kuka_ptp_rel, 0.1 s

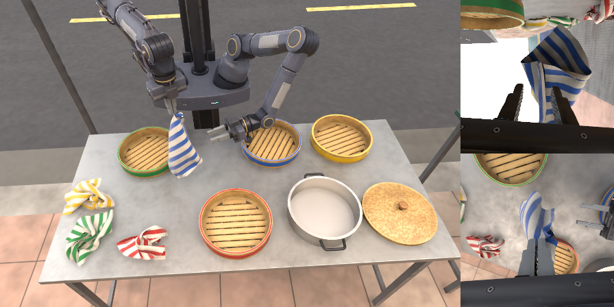R joints -20 33 8 70 -22 86 1, 505 -80 1129, 0 0 -100, -49 87 0, 2. L joints 27 54 14 113 78 55 4, 451 41 935, 26 -96 -10, 96 25 13, 38. Torso joints 531. Base. Camera 1286 64 1796, -65 4 -76, 8 100 -2

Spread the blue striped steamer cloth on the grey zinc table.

R: PTP_REL {A1 -0.20, A2 -0.02, A3 -0.30, A4 -0.06, A5 0.16, A6 0.01, A7 1.60}
R: GRIP(0.0)
L: PTP_REL {A1 1.07, A2 2.08, A3 0.91, A4 0.75, A5 3.48, A6 0.20, A7 -1.90}
L: GRIP(33.9)
